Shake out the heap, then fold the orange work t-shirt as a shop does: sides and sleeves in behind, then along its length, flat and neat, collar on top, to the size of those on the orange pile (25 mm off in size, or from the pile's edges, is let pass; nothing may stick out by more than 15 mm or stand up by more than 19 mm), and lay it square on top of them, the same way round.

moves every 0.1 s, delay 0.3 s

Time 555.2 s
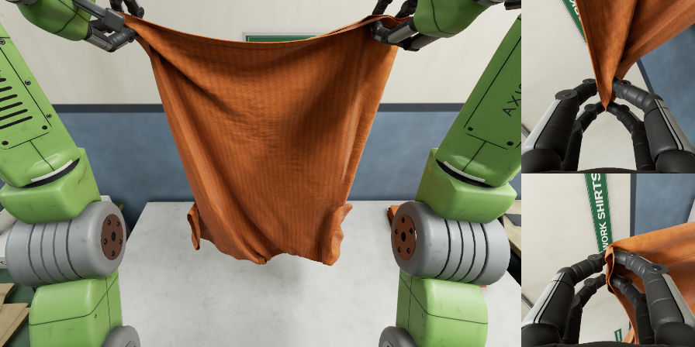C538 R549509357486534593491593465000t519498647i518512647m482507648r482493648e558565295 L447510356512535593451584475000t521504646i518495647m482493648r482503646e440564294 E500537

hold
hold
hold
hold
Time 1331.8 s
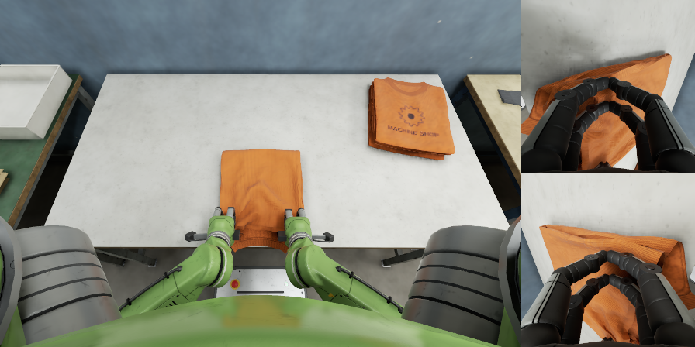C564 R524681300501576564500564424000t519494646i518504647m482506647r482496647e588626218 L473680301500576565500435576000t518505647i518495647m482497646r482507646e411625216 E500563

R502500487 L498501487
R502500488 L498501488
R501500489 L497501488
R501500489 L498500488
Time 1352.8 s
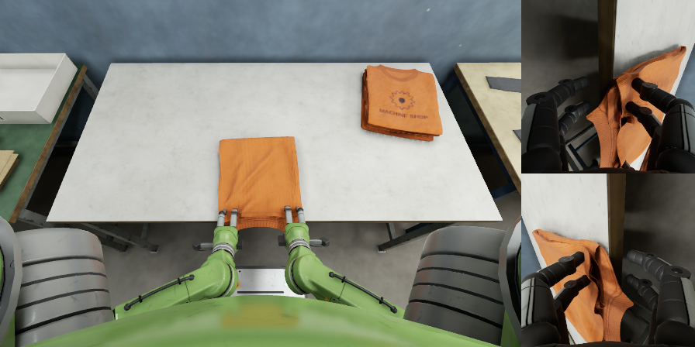C564 R525694303500569572500572431045t518467645i518528645m482527644r482470645e588629220 L474694301500569572500428569046t518534646i518473645m482473645r482530645e408628223 E500563

R501501494501500500500t500495501i500511503m500512503r500495502 L499502495501500500500t500504501i500489503m500488503r500507502
R501501494501500500500t500489501i500517502m500518502r500487501 L499501495501500501500t500510501i500482502m500482502r500514502
R500500493501500500500t500496501i500508501m500508501r500495501 L500500495501499500500t500503500i500492501m500491501r500507501
R500499493502500500500t500495500i500507500m500507500r500493500 L501500495502500500500t500504500i500493500m500493500r500508500
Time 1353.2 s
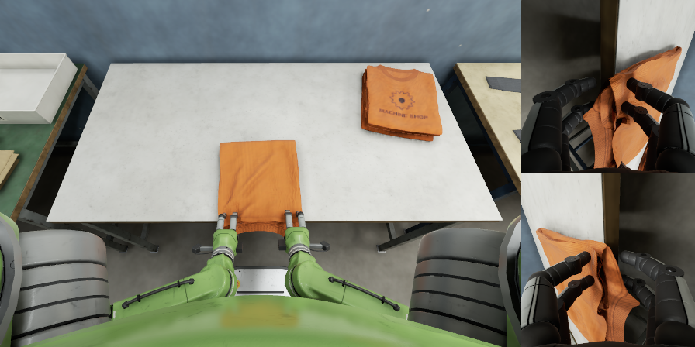C564 R525693301500567574500574433039t518470646i518525645m482525645r482471645e592628224 L474693299500567574500426567040t518532646i518475645m482476645r482528645e406628227 E500563

R499499494502500500500t501500500i500501500m500501500r500499500 L501499496t501500500i500499500m500499500r500501500
R500499494502500500500t500501500 L500499496501500500500
R500499495t500501500m500499500 L500499496501499500500t500499500i500501500m500501500
Rt500504499i500493499m500493499r500507499 L500500497501500500500t500495499i500507499m500507499r500493499
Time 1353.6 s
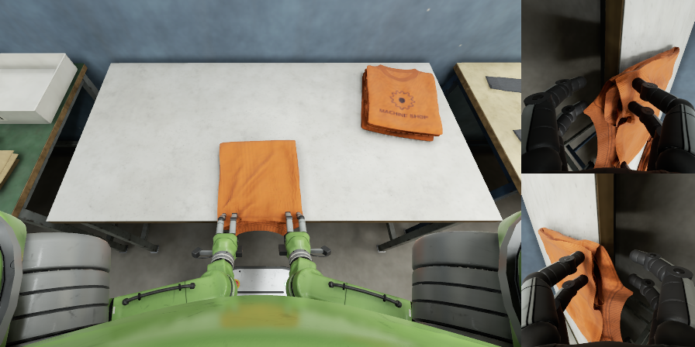C564 R525693298500565576500576435059t518462647i518537646m482537646r482462647e595627230 L474693297500565576500424565059t518538647i518463647m482463646r482538647e403628232 E500563

Rt500508498i500488498m500488498r500513498 Lt500491499i500513498m500512498r500488498
Rt500507499i500490499m500490499r500510499 Lt500491499i500512498m500512498r500488498
Rt500505500i500495500m500495500 Li500507499m500507499r500493499
Lt500496500i500503500m500503501
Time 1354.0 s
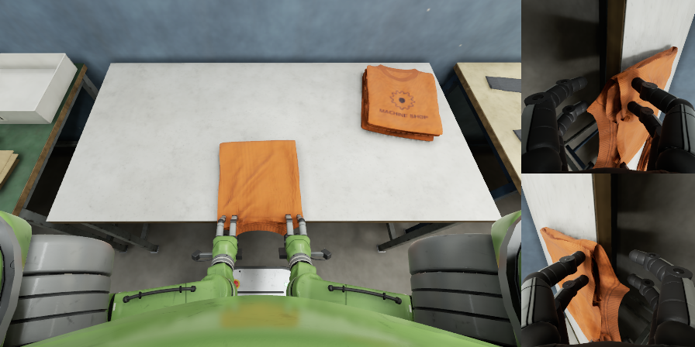C564 R525693296500564576500576436052t519465646i518533646m482533646r482466646e597627235 L474693295500564576500424564053t519536646i518467646m482467646r482534646e403628236 E500563

L500500500i500501501r500499501
Rt500502501r500501501 Li500500501m500500501
Ri500500501m500500501r500500501
Rt500501500
Rt500501500r500501500 Li500499500m500499500
Ri500499500m500499500 Lr500500501
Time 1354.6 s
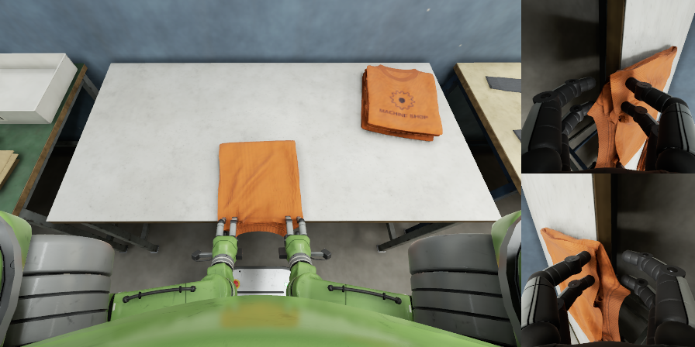C564 R525693296500564576500576436038t519471646i518526645m482526645r482472646e597627235 L474693296500564577500423564037t519529646i518476646m482476646r482526646e403628236 E500563

Lr500501500
R500498501
R499496501 Li500499501m500499501
R499494502 Lt500499500
R499493503
R499495504
R499499505t500501500
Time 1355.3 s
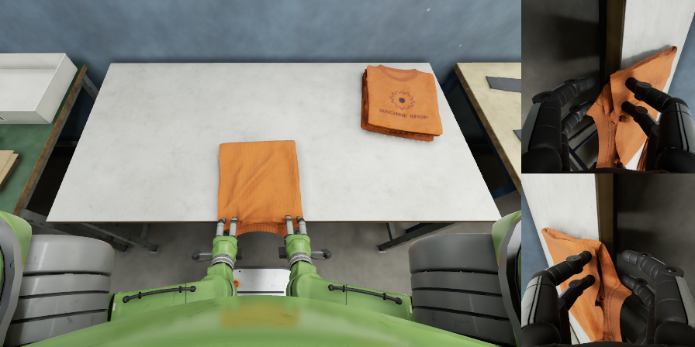C564 R525692297500565576500576435037t519472647i518525646m482526646r482473646e597627234 L474693296500564577500423564039t519529646i518475646m482474646r482527646e403628236 E500563

R499501506
R500501506
R500503505
R500505502r500501500
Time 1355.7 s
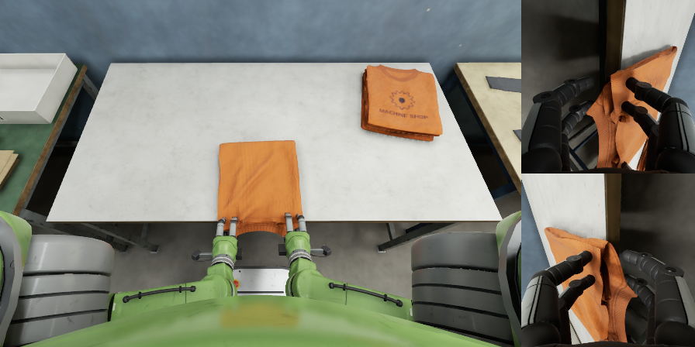C564 R525690298500565576500576435037t519473647i518525646m482526646r482473646e596627231 L474693296500564577500423564039t519529646i518474647m482474647r482527646e403628236 E500563

R500506500
R500506500
hold
R500502500
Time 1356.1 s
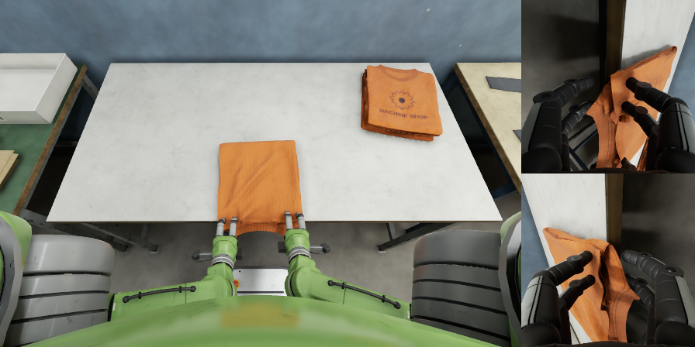C564 R525692300500565576500576436036t519473647i518525646m482526646r482473646e594628228 L474693296500564577500423564039t519529646i518474647m482474647r482527646e403628236 E500563

R500501498
R500501497
R500501496
R500501496
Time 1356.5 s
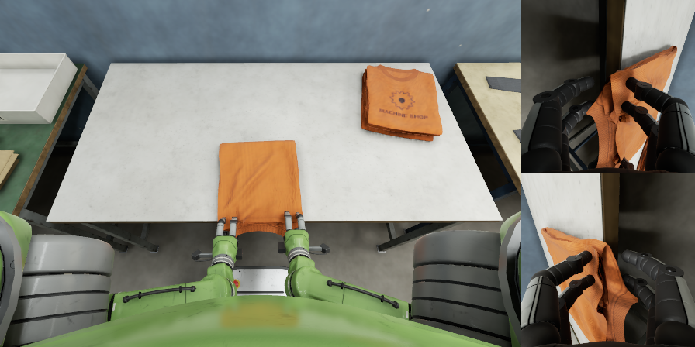C564 R525693300500564577500577436037t519472647i518525646m482526646r482473646e594628229 L474693296500564577500423564039t519530646i518474647m482474647r482527646e403628236 E500563

R500501495
R501501495
R501501495
R501501495
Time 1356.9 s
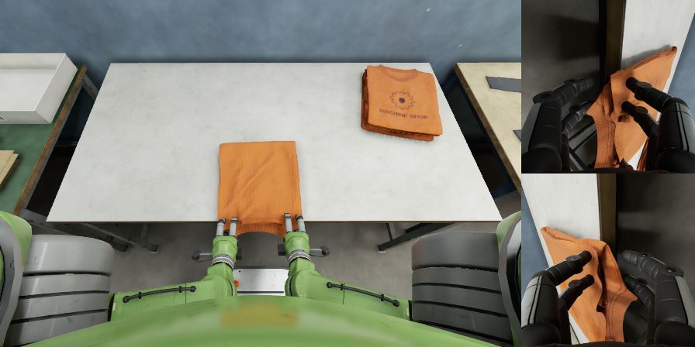C564 R525693298500564577500577436038t519471647i518525646m482526646r482472647e595628231 L474693296500564577500423564039t519530646i518474647m482474647r482527646e403628236 E500563

R500500495
R500500495
hold
hold
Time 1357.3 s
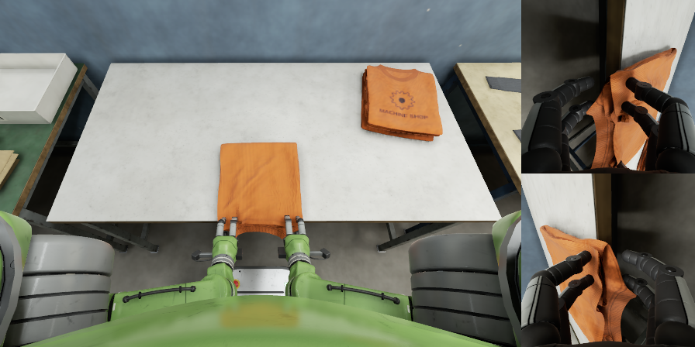C564 R525693297500564577500577436038t519471647i518525646m482526646r482472647e596627234 L474693296500564577500423564039t519529646i518474647m482474647r482527646e403628236 E500563

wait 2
R500500500501500500500t500504499i500497500m500497500r500504499 L500499501501500500500t500497500i500502499m500502499r500498500
R500499501502500500500t500508498i500492498m500492498r500510498 L500498501502500500500t500492498i500509497m500509497r500491498
R500498502503500500500t500512497i500485496m500485496r500517496 L500498502503500500500t500486496i500517494m500517494r500483495
R500498502503500500500t500516495i500479492m500479492r500524492 L500499502503500500500t500483495i500521493m500521493r500478493
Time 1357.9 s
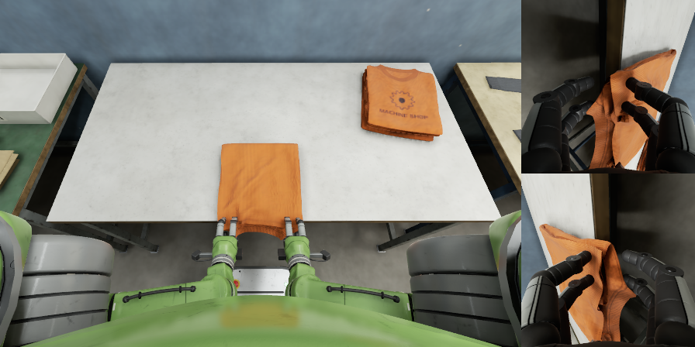C564 R525693296500564577500577436038t519472647i518525646m482526646r482472647e597627237 L474693296500564577500423564039t519529646i518474647m482474647r482527646e403628236 E500563

R500498502503500500500t500515495i500482493m500482493r500521492 L500499502503500500500t500486496i500517494m500517494r500483494
R501499502503500500500t500512496i500487495m500487495r500518493 L500499501503500500500t500489497i500512496m500512496r500487496
R501499502503500500500t500510497i500491498m500489497r500517494 L500499502503500500500t500489497i500510497m500511497r500488496
R500499502503500499500t500510497i500491498r500517494 L500499502503500500500t500489497i500510497r500487496
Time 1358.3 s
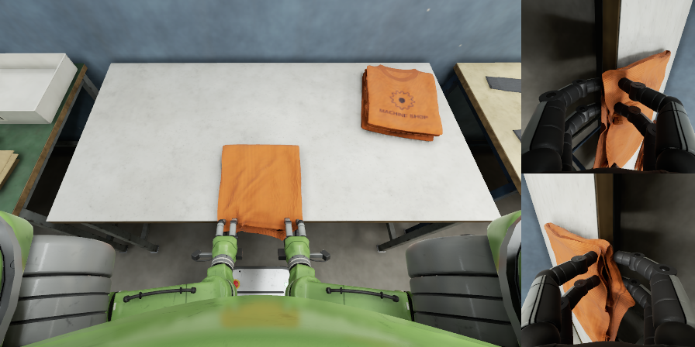C564 R525692296499561579500579439013t519483644i518511642m482512642r482483644e597627238 L474692296500561579500421561013t519518643i518489642m482489642r482513642e402628238 E500563

R500499502503500499500t500510497i500490497m500489497r500518494 L500499503503500500500t500489497i500511497m500512496r500486495
R500499503503500500500t500511496i500489496m500488496r500519493 L500499503503500500500t500489496i500512496m500513495r500485494
R500499503503500500500t500512495 L500499503503500500500t500488496i500512495
R501499503503500500500i500488495m500487494r500520491 L500499502503500500500i500512494m500514494r500484493
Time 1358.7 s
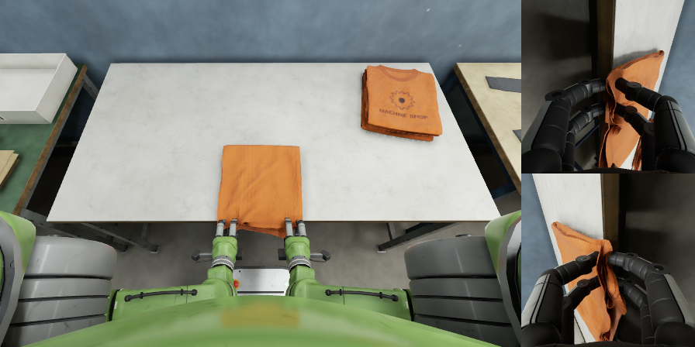C563 R525691297500557582500582443004t519486644i518506641m482507642r482486644e597628241 L474691297500558582500418558006t519515644i518493642m482492642r482511643e403628240 E500563

Rt500513495r500520491 Lt500488495i500513494m500514494
L500501501t500487495r500483493
Lm500515494
Ri500487495m500487494r500520491
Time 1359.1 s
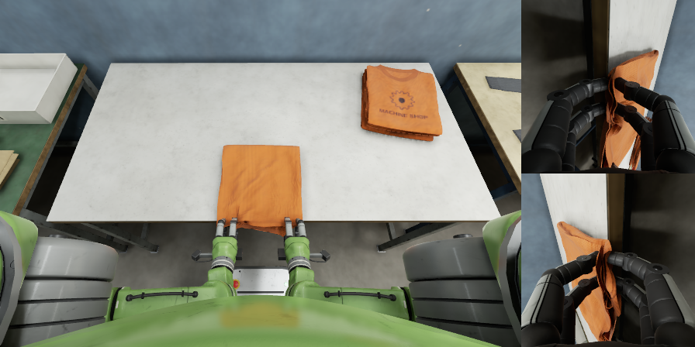C563 R525690298500554584500584446003t519487645i518506642m482507642r482487645e596628242 L474690298500554584500416554004t519513645i518494642m482492643r482511644e403628242 E500563

Li500514494r500482492
Li500515494m500516493
Rt500514494m500486494r500521491 Lt500487495
Lt500486494i500515493
Ri500487494 Lr500481491
Lm500516492r500480491
Ri500486494
Rm500485494
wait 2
Rt500515494r500522490
hold
Rm500485493
Rt500515493i500485493
R500501501r500523489
R500497501 L500497502
R500492502498500500500 L500491503499500500500
R500487504 L499487503498500500500i500515493
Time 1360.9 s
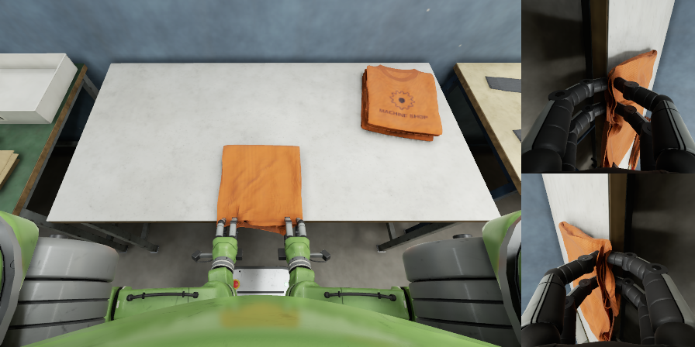C563 R525690298500553585500585447003t519487646i518506643m482506643r482486646e596628242 L474690298500553585500415553004t519513646i518494643m482493644r482511645e403628242 E500563

R500484504498500500500 L500485504497500500500
R500483504497500500500 L500483504497500500500m500517492
R500482505496500500500 L500482505496499500500i500515493
R500482506496500500500 L500482506496500500500
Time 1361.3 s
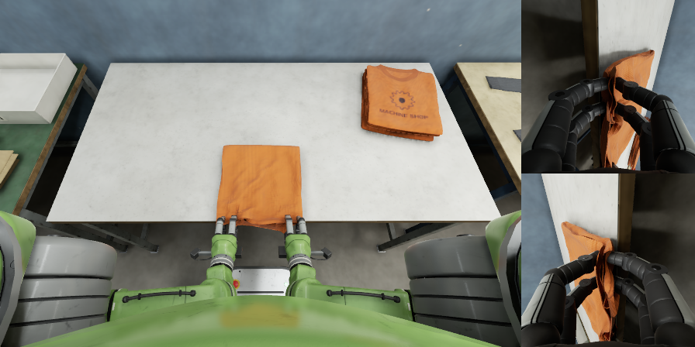C564 R525686299500555584500584445002t519487646i518506643m482506643r482487646e597627239 L474686299500555584500416555003t519513645i518494643m482492644r482511645e402627239 E500563

R500482507496500500500 L500482507496500500500t500486494
R500481507496500500500 L500482507496500500500
R500481507495500500500 L500481507496500500500
R500486506 L500485506497500500500i500516493r500480491
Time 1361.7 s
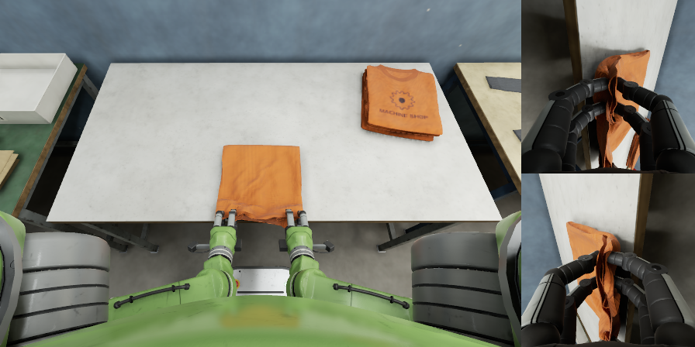C564 R525679301500560580500580440002t519487646i518506643m482506643r482487646e597625231 L474679301500560580500420560003t519512645i518494643m482492644r482511645e402626231 E500563

R499492503 Li500516492
R500498501500500500500 Lt500486494
Li500517492m500518491
Lt500485493
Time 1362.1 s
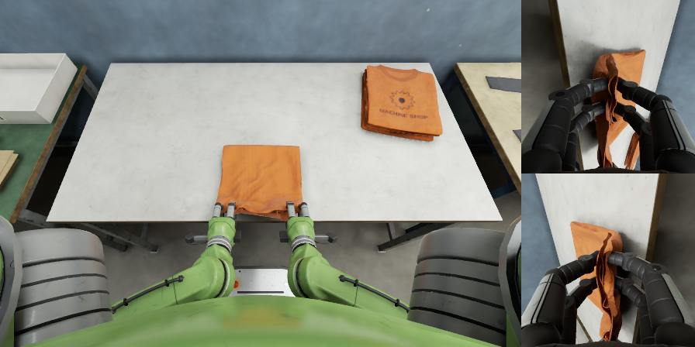C564 R525672304500564577500577436002t519487646i518506643m482506643r482487646e594625223 L474672304500564577500423564003t519512646i518494644m482492644r482511645e405625223 E500563

Lr500480490
Lm500519491
hold
L500499500499500500500
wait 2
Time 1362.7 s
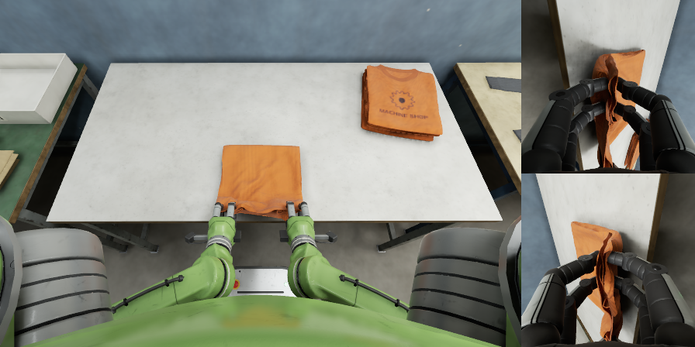C564 R525672304500564577500577436002t519487646i518506643m482506643r482487646e594625222 L474673303500564577500423564003t519512646i518494644m482492645r482511645e405625223 E500563

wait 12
R500500501 L500500501 B499500500
R500500503 L500501503 B497500500
R500500505 L500500506 B494500500
R500499507 L499500507 B492500500
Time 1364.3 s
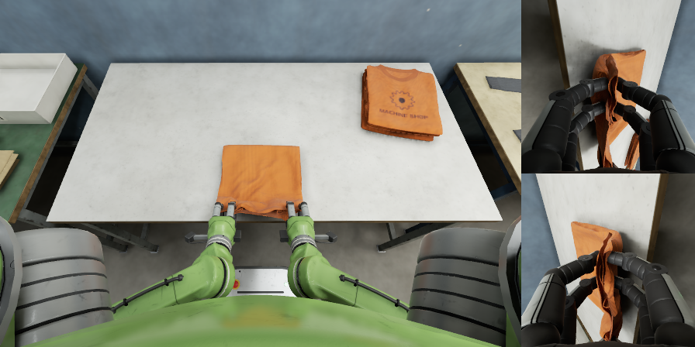C564 R525672304500564577500577436002t519487646i518506643m482506643r482487646e594625222 L474672303500565576500424565003t519512646i518494644m482492645r482511645e406625222 E500563

R500499509500500500500 L500499509 B490500500
R499499511 L500499511 B488500500
R499499513 L499499513 B486500500
R500500514 L499500514 B485500500
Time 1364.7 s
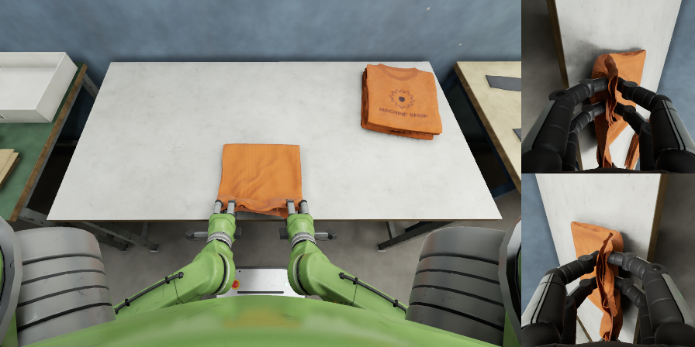C564 R525672305500564576500576436002t519487646i518506643m482506643r482487646e591625219 L474673305500565576500424565003t519512646i518494644m482492645r482511645e408626219 E500563

R500500515 L500500516 B484499500
R500500516 L500500516 B484499501
R500499516 L500500516 B484500501
R501500515 L500499515 B485500500
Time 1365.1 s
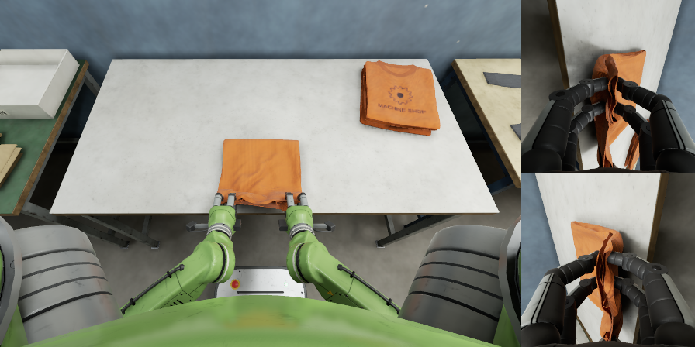C564 R525672311500564576500576436002t519487646i518506643m482506643r482487646e584628215 L474673311500565576500424565003t519512646i518494644m482492645r482511645e415628215 E500563

R500500515 L499499515 B486500500
R499499514 L499500514 B487500500
R500500512 L500500512 B488500500
R500500509 L500500509 B490500500
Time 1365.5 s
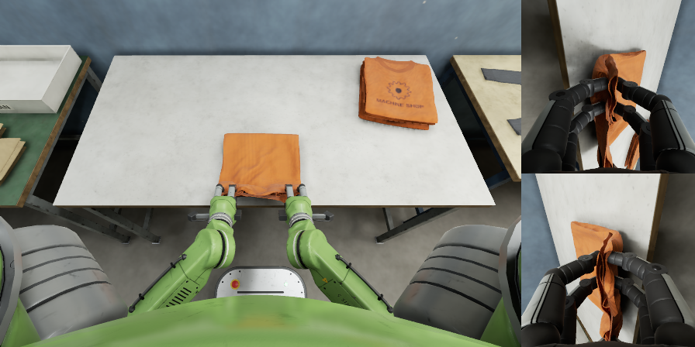C563 R525673318500565576500576435002t519487646i518506643m482506643r482487646e577630214 L474673318500565576500424565003t519512646i518494644m482492645r482511645e422630214 E500563

R500499507 L500500507 B493500500
R500500504 L500500505 B496500500
R500500503
hold
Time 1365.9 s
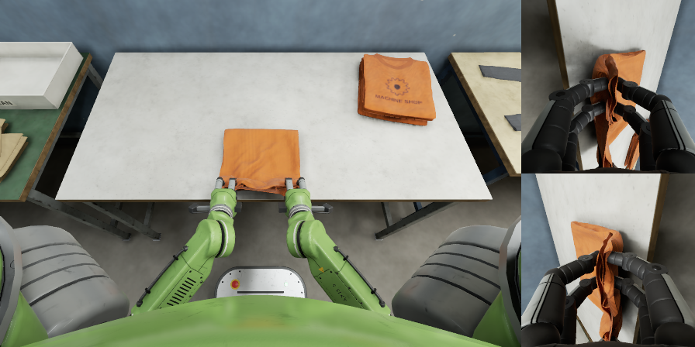C564 R525672323500564577500577436002t519487646i518506643m482506643r482487646e572632214 L474672323500565576500424565003t519512646i518494644m482492645r482511645e427632215 E500563

hold
hold
R500500499
hold
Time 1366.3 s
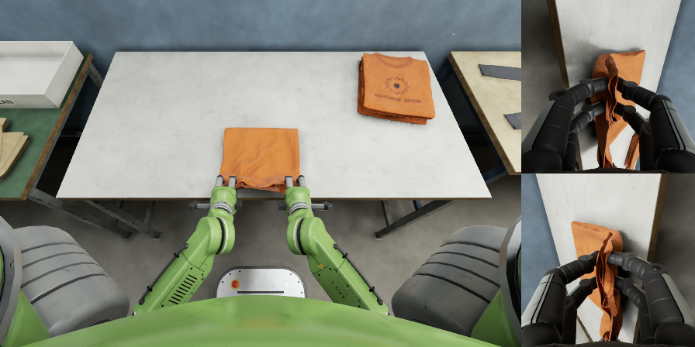C564 R524672324500564577500577436002t519487646i518506643m482506643r482487646e571632215 L474672324500565576500424565003t519512646i518494644m482492645r482511645e428633215 E500563

hold
hold
hold
hold
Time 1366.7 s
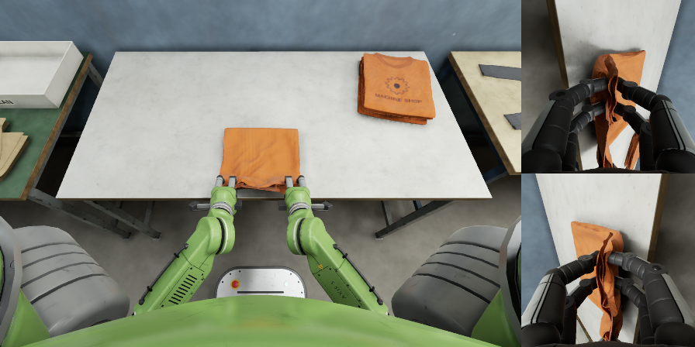C564 R524672324500564576500576436002t519487646i518506643m482506643r482487646e571632215 L474672324500565576500424565003t519512646i518494644m482492645r482511645e428633215 E500563

hold
R500505496505500500500 L500505496505500500500
R500510493509500500500 L500510493509500500500
R500513491511500500500 L500513491511500500500
R500513491511500500500 L500513491512500500500
R500514492512500500500 L500514491512500500500
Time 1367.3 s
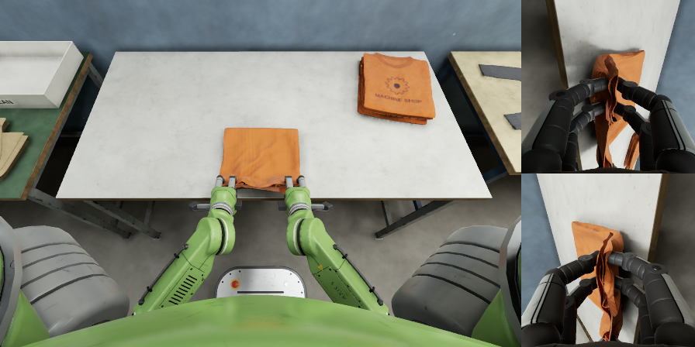C564 R525673324500563578500578437002t519487646i518506643m482506643r482487646e572632214 L474673324500563578500422563003t519512646i518494644m482492645r482511645e427632214 E500563

R500514493512500501500 L501513492512500500500
R500513493511500501500m500484493 L501513493511500500500r500479490
R500513493511500500500 L500514494511500500500
R500513494511500500500t500515493 L500514494511500500500
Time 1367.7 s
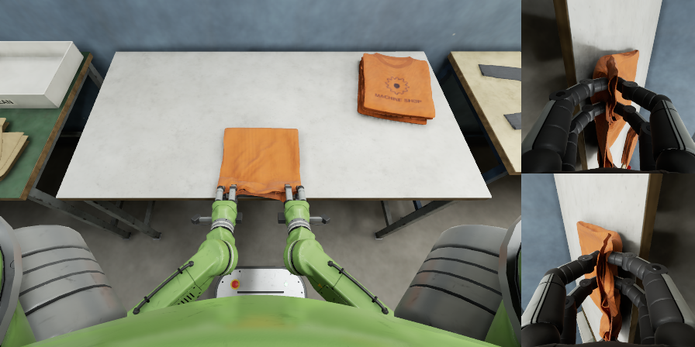C564 R525678321500549587500587451002t519487646i518506643m482506643r482487646e580631216 L474678320500549587500413549002t519512646i518494644m482492645r482511645e419631216 E500563

R500514494512500500500 L500514494512500500500
R500513495512500500500 L500513495512500499500
R500512496511500500500 L500512496511500500500
R500510497509500500500 L500510497509500500500
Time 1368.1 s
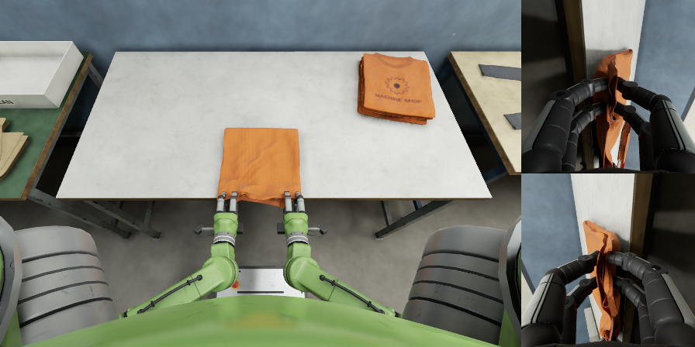C564 R525683318500535594500594465002t519487646i518506643m482506643r482487646e585632221 L474684318500535594501406535002t519512646i518494644m482493644r482511646e414632222 E500563

R500509498508500500500 L500509498508500500500
R500508498507500500500 L500508498507500500500
R500507499507500500500 L500506499507500500500
hold
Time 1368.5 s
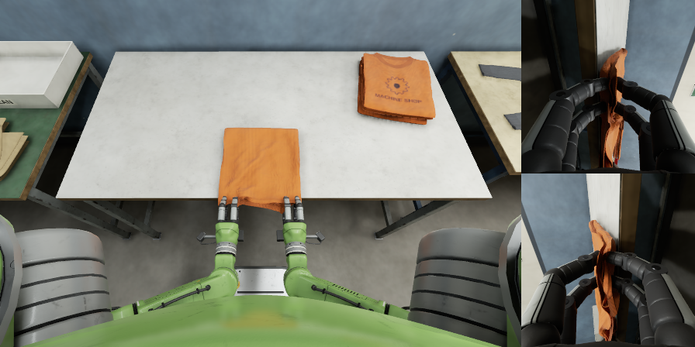C564 R525688316500520598500598480002t519487646i518505643m482506643r482487646e584634228 L474688316500519598500402519002t519512646i518494644m482493644r482511646e415635228 E500563

L500501500
R500500499
hold
hold
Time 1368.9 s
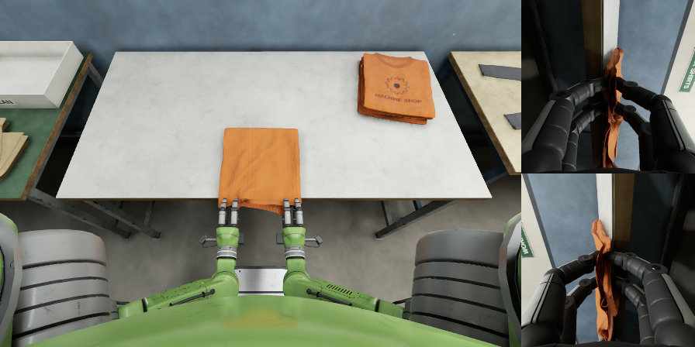C564 R525690316500511599500599489002t519487646i518505642m482506643r482487646e581636231 L474690316500510599500401510002t519512646i518494644m482493644r482512646e418637231 E500563

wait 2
L500498500t500489495i500511495m500512495r500484493
L500497500t500498499i500498500m500499500r500497498
L500497500t500502500i500491502m500492502r500503500
L500498500t500509501i500485503m500486502r500510501
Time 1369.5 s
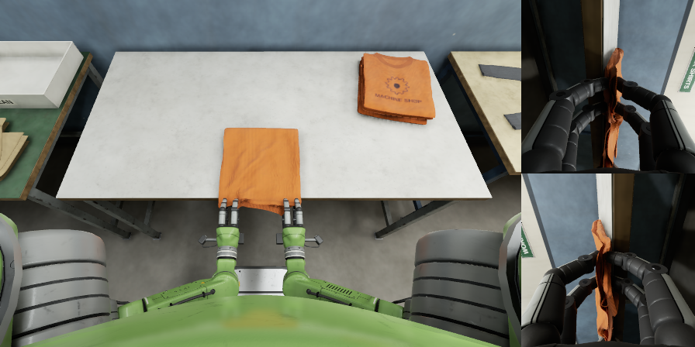C564 R525691316500511599500599489002t519487646i518505642m482506643r482487646e581636231 L474690316500511599500401511002t519512646i518494644m482493644r482512646e418637231 E500563

L500497500t499505501i500490503m500491502r500506501
L500497500t500507500i500491501m500491500r500508500
L500497500t500502500i500498500m500498500r500502500
L500497500t500507500i500494500m500494500r500507500
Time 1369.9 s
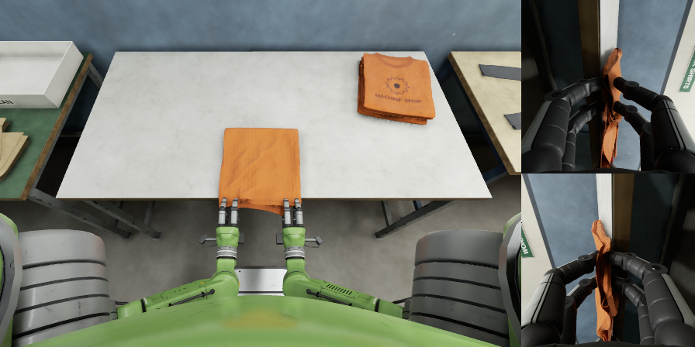C564 R525691316500511599500599489002t519487646i518505642m482506643r482487646e581636231 L474689316500511599500401511014t519516646i518486646m482486646r482515646e417636231 E500563

L500497499t500502500i500498500m500498500r500503500
L499498498t500505500i500495500m500495500r500505500
L499499496t500502500i500498500m500498500r500502500
L500499495t500504500i500496500m500496500r500504500
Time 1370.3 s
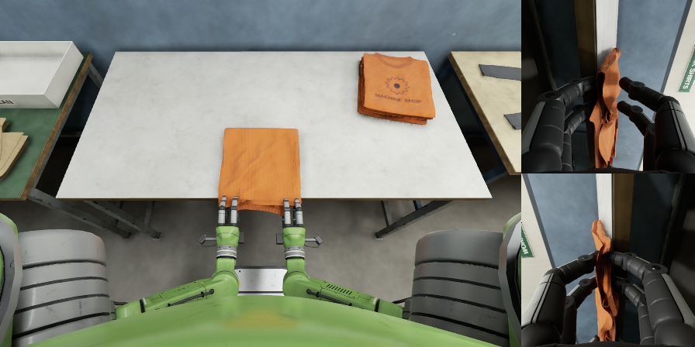C564 R525691316500511599500599489002t519487646i518505642m482506643r482487646e581636231 L474688316500511599500401511028t519522647i518478647m482478647r482522647e417636231 E500563

L501499495t500502500r500502500
L501500495t500503500i500496500m500496500r500504500
L500501495r500502500
L500503495t500504500i500496500m500496500r500504500
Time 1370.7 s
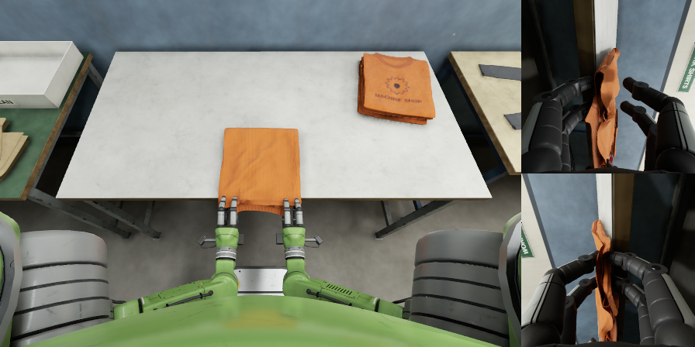C564 R525691316500511599500599489002t519487646i518505642m482506643r482487646e581636231 L474687314500511599500401511037t519527647i518474647m482474647r482526647e415636232 E500563

L500503496t500502500i500498500m500498500r500502500
L500504497t500504500i500496500m500496500r500504500
L500504498t500502500i500498500m500498500
L500504498t500504500i500496500m500496500r500505500
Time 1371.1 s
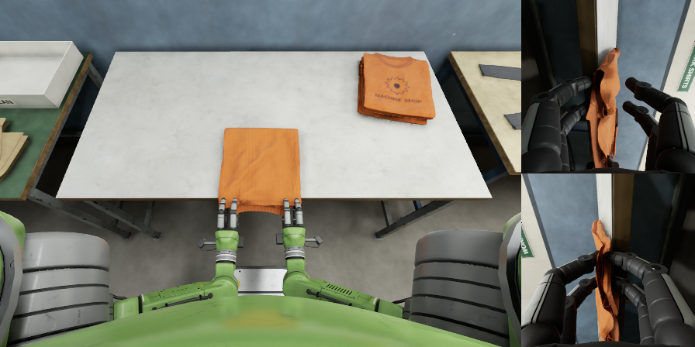C564 R525691316500511599500599489002t519487646i518505642m482506643r482487646e581636231 L474688312500511599500401511044t519530647i518470647m482470647r482530647e414635235 E500563

L500504499
L500503499m500497500
Lr500501500
hold
